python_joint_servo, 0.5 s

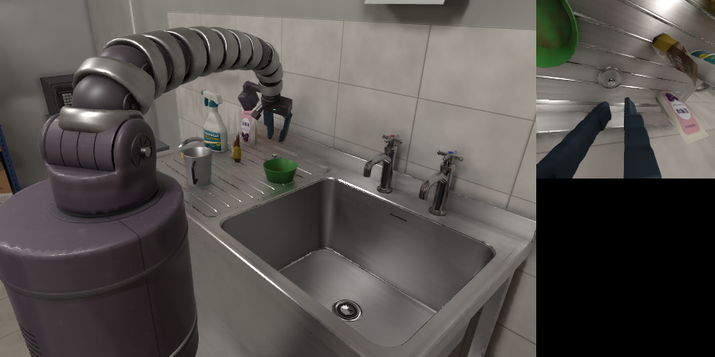R joints -28 29 5 3 12 18 -6, 817 344 995, 37 29 -88, -34 93 17, 31. Torso joints 348. Camera -193 -569 1458, 66 61 -43, 68 -73 0
arm.servo_j([-0.489, 0.506, 0.096, 0.059, 0.207, 0.312, -0.098])
arm.gripper.move(0.031)
torso.move(0.348)

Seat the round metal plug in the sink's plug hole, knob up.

arm.servo_j([-0.491, 0.503, 0.097, 0.059, 0.205, 0.315, -0.097])
torso.move(0.303)
